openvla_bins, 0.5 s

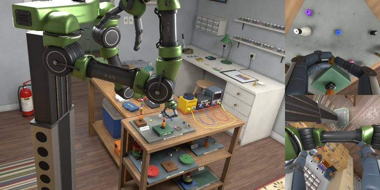R -81 -204 878, -43 78 45, 87 49 0, 126, tips 0 -75 145, 12 74 147, -12 74 147. L 192 170 1889, -11 89 45, 91 27 -32, 4, tips 0 12 129, 12 -9 130, -12 -9 131. Base. Camera 1884, 8 -90 -44

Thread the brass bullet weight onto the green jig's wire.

128 128 128 128 128 128 255 128 128 128 128 128 128 128 128 128 117 73 64 127 138 132 0 128 128 128 128 128 128 128 128 128 128 128 128
